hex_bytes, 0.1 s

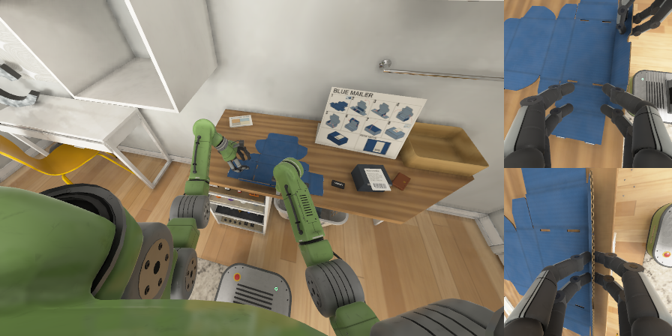R 124 681 391, 9 94 33, -24 34 -91, 0, tips 18 -1 145, 18 12 145, -18 12 145, -18 -1 145. L -54 635 496, 55 83 1, -12 8 -99, 40, tips 18 28 147, 18 -28 147, -18 -31 147, -18 28 147. Base. Camera 727, -2 81 59, 100 3 0

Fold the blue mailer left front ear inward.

800800800800800800FFF8008008008008008008008008008008008007B290D7F47E77FA82CB2180080D8008007CC80080081F800800818800800800800
